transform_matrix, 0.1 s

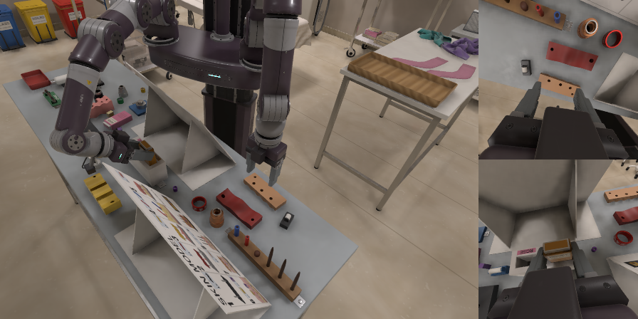R 430 -33 1000, -72 33 -61, 41 91 0, 49. L 388 333 1025, 0 0 -100, -29 -96 0, 66. Base. Camera 934 456 1611, -68 -24 -69, -38 92 6
right matrix: -0.555 0.413 -0.722 0.430 0.252 0.911 0.327 -0.033 0.793 0.000 -0.610 1.000; gripper: 0.049
left matrix: 0.957 -0.291 0.004 0.388 -0.291 -0.957 -0.005 0.333 0.005 0.003 -1.000 1.025; gripper: 0.066
base: 0.000 0.000 0.000

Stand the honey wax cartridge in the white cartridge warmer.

right matrix: -0.556 0.414 -0.721 0.430 0.253 0.910 0.327 -0.034 0.791 -0.001 -0.611 0.987; gripper: 0.039
left matrix: 0.957 -0.291 0.004 0.388 -0.291 -0.957 -0.005 0.333 0.006 0.003 -1.000 1.025
